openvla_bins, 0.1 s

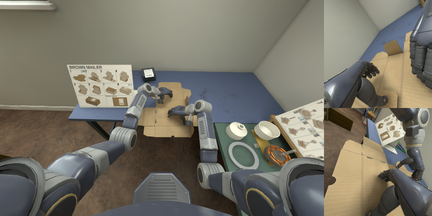R 99 79 743, -2 59 81, -86 -43 29, 96, tips 16 -12 122, 21 106 124, 4 107 125, -13 107 122, -28 104 102. L 36 -66 827, 19 48 86, -78 60 -16, 66, tips 15 -6 124, 21 -87 125, 4 -87 125, -12 -87 122, -28 -89 109. Base. Head 0 53. Camera 1433, 0 -61 -79

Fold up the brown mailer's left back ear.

128 128 128 128 128 128 237 128 128 128 128 128 128 128 127 128 128 128 128 128 128 128 129 129 129 128 127 130 175 128 128 128 128 128 128 128 128 128 128 128 128 128 128 128 128 128 128 128 128
